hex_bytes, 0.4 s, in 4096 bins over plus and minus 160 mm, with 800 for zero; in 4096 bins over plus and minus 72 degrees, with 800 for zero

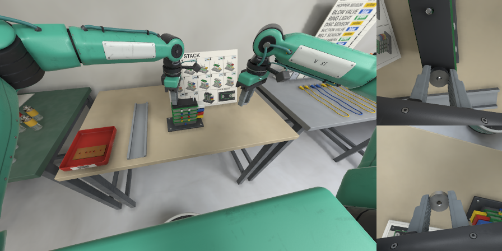R 225 308 419, 0 100 0, -82 0 -57, 26. L -60 340 473, -1 100 0, -11 0 -99, 26. Base. Camera 498, 0 73 68, 100 0 0

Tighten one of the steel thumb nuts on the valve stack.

800800800800800800FF67FE8017FF7F9808D63FFE7FF801801
